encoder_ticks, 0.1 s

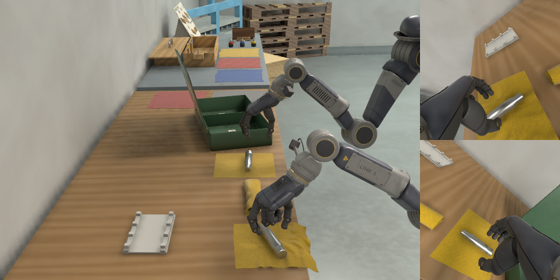R joints -23 41 16 92 -15 -95 1, 575 -116 952, -1 0 -100, 100 0 -1, 50, tips 15 14 124, 21 79 126, 4 79 125, -12 80 122, -28 81 109. L joints 51 41 -47 92 21 -83 18, 558 346 897, 0 0 -100, -96 -26 0, 50, tips 15 -14 124, 24 -80 126, 6 -79 125, -10 -41 66, -21 -39 59. Torso joints 565. Base. Camera 621 1350 1542, 7 -92 -38, -100 -6 -4
1783,2520,2234,3095,1876,972,2061,50,15,14,124,21,79,126,4,79,125,-12,80,122,-28,81,109,2626,2512,1513,3094,2282,1109,2254,50,15,-14,124,24,-80,126,6,-79,125,-10,-41,66,-21,-39,59,565,0,0,2048

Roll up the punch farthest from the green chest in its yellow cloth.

1783,2520,2234,3094,1876,972,2061,50,15,15,124,21,79,126,4,79,125,-12,80,122,-27,81,109,2627,2513,1514,3095,2282,1103,2254,50,16,-15,125,23,-79,126,6,-79,126,-10,-40,66,-21,-39,59,565,0,0,2048
